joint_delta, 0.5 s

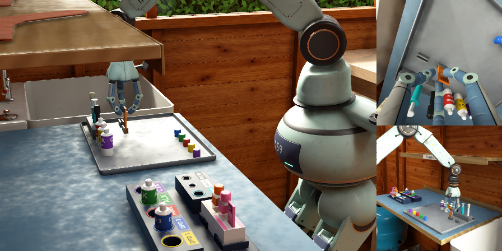R joints 26 35 93 4 46 -120, 473 -237 73, 0 0 -100, -1 100 0, 19, tips 0 -17 147, 15 9 147, -16 9 147. Torso joints 286. Base. Camera 718 1226 512, -27 -91 -32, -96 29 -1

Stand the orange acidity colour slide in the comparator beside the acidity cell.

R500500500500500500481t500511499i491494499m511494499 B500500500
